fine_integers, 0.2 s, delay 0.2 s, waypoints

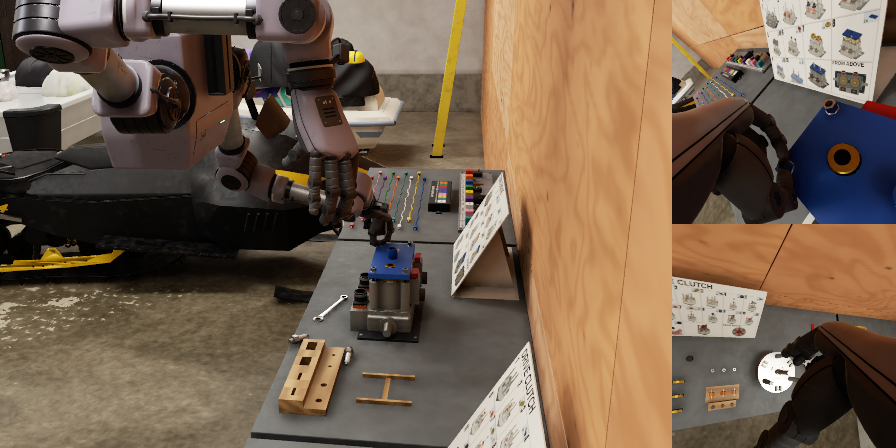R 377 -456 1452, -40 23 -89, 71 -54 -46, 96, tips 15 -12 123, 26 105 124, 5 106 125, -16 106 122, -40 102 103. L 356 564 973, 0 0 -100, -38 -93 0, 2, tips 15 -33 108, 22 -57 108, 5 -43 67, -11 -40 59, -27 -37 54. Base. Camera 575 -1444 1753, -16 93 -33, 99 16 -2
37662,-45607,145180,-24261,-12244,3603,9600,1505,-1208,12306,2592,10544,12443,500,10634,12532,-1610,10620,12174,-3973,10204,10318,35598,56398,97323,-30817,6007,-8,201,1487,-3309,10824,2177,-5672,10838,500,-4349,6701,-1144,-3995,5915,-2713,-3747,5366,0,0,0

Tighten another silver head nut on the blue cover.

37659,-45599,145164,-24181,-12200,3592,9600,1499,-1201,12307,2592,10539,12445,500,10631,12533,-1610,10615,12175,-3972,10200,10320,35576,56449,97305,-30883,5939,-14,439,1486,-3087,10833,2179,-5943,10843,500,-4347,6676,-1139,-4009,5891,-2710,-3751,5366,38,10,0
